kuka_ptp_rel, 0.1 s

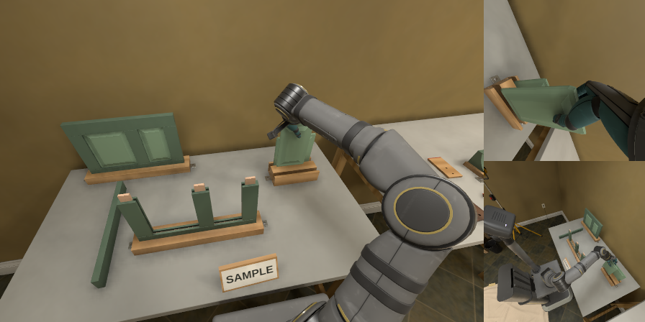R joints 68 35 85 90 104 -61 -160, 563 -133 256, 1 -49 -87, 100 1 0, 9, tips 12 28 105, 17 50 105, 3 50 106. Torso joints 462. Base. Camera 28 138 662, 73 -13 -67, -18 -98 0

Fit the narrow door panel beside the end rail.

PTP_REL {A1 1.59, A2 -2.02, A3 3.31, A4 0.47, A5 1.95, A6 -1.84, A7 0.40}
GRIP(0.0)
